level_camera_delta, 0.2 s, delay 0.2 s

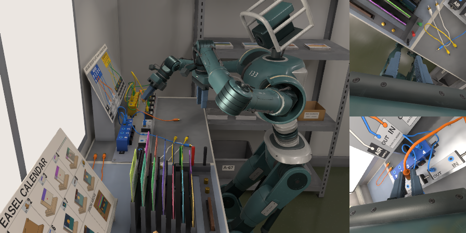R -135 604 1561, -63 74 -23, 31 51 80, 13. L 111 491 1219, -1 100 -1, -32 0 95, 32. Base. Camera 807, 1 41 91, 100 -2 0

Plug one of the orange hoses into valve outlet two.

R446550438541482524494 L500500500500500500500 B500500500
